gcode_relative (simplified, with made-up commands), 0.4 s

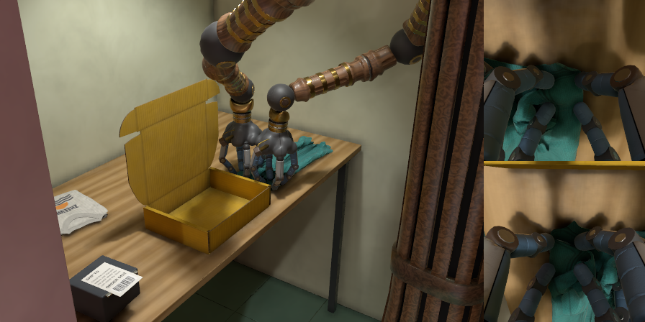R 547 -111 28, 8 2 -100, 82 -57 6, 44, tips 0 -31 179, 32 0 179, 0 32 179, -32 0 179. L 667 -103 22, -2 -1 -100, 57 82 -1, 44, tips 0 32 179, 32 0 179, 0 -32 179, -32 0 179. Base. Camera -461 1039 829, 64 -64 -43, -71 -70 -1

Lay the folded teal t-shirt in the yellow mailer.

T1 G91 G1 X0.5 Y0.6 Z-1.8 A0.0 B0.0 C0.0 S44.7
T2 G91 G1 X-0.2 Y0.4 Z-5.1
